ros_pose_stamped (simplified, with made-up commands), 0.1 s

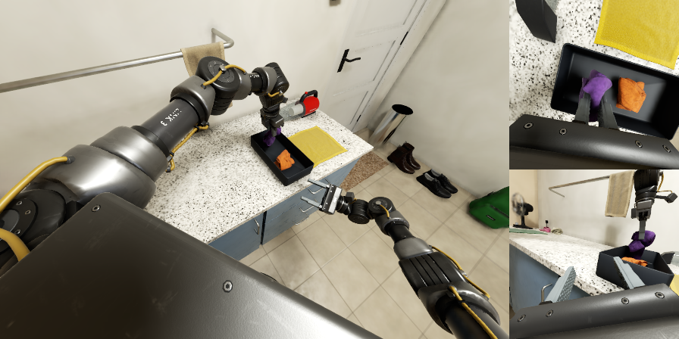R 539 -10 314, 0 100 9, 93 -3 38, 70. L 735 225 382, 20 -4 -98, -51 -86 -6, 14. Base. Head 25 52. Camera 118 32 915, 56 26 -79, 42 -91 0
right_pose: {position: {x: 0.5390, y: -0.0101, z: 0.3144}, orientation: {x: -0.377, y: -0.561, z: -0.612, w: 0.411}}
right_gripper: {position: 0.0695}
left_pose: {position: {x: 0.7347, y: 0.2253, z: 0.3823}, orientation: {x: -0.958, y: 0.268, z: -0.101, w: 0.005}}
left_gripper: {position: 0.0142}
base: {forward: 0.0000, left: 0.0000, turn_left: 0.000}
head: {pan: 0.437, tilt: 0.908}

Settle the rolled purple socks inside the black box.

right_pose: {position: {x: 0.5391, y: -0.0101, z: 0.3142}, orientation: {x: -0.377, y: -0.561, z: -0.612, w: 0.411}}
left_pose: {position: {x: 0.7346, y: 0.2253, z: 0.3821}, orientation: {x: -0.958, y: 0.269, z: -0.101, w: 0.006}}
left_gripper: {position: 0.0088}
base: {forward: 0.0000, left: 0.0002, turn_left: 0.000}
head: {pan: 0.435, tilt: 0.908}
